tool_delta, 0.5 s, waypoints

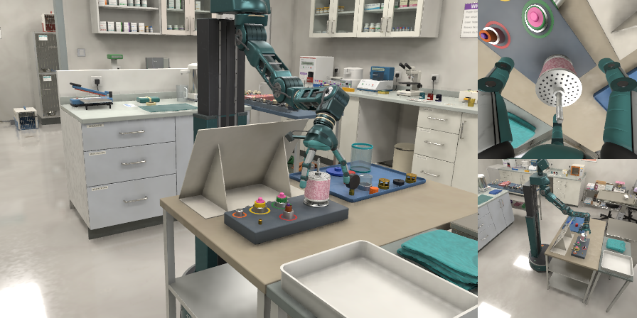R 243 383 1219, 0 100 1, 65 0 76, 148, tips 0 -84 153, 70 40 153, -71 41 153. Base. Camera 508, 0 26 97, 100 -1 0

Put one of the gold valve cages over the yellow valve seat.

R502500488500499500500t500499500i503502499m498501499 B500500500
